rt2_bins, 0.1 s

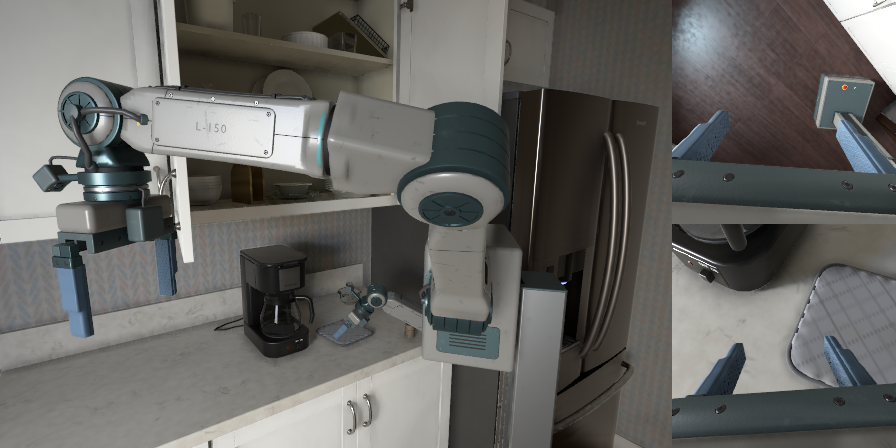R 470 -327 72, 65 -8 -76, -12 -99 0, 80. L 440 621 548, 0 0 -100, 0 -100 0, 110. Camera 86 943 712, 30 -94 -17, -95 -30 -1

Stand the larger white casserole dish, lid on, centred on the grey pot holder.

0 129 111 126 129 131 116 70 128 128 128 128 128 128 0
